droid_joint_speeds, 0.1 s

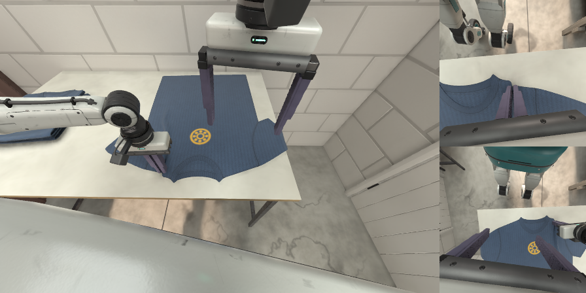R joints 116 11 -86 93 -63 97 -96, 372 10 261, 0 0 -100, 0 100 0, 128. L joints 86 67 -99 128 81 -81 76, 347 265 15, 0 0 -100, -24 97 0, 6. Torso joints 312. Base. Head 12 53. Camera 143 15 473, 59 12 -80, 20 -98 0

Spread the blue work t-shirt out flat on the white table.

[0.00, 0.00, 0.00, 0.00, 0.00, 0.00, 0.00, 0.00, 0.00, 0.00, 0.00, 0.00, 0.00, 0.00, 0.00, 0.99, 0.000, 0.000, 0.000, 0.00, 0.00, 0.00]
